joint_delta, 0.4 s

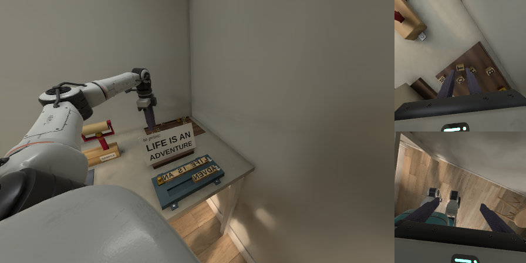R joints 135 51 -94 128 -49 97 -101, 273 -182 226, 0 0 -100, 0 -100 0, 128. L joints 115 80 -113 58 -87 94 -66, 389 674 77, 0 0 -100, 69 72 0, 33. Torso joints 245. Base. Head 45 34. Camera 132 63 453, 58 59 -56, 71 -70 0

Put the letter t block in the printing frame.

R500500500500500500500500 L457506493510517451503500 B500500500 E499500
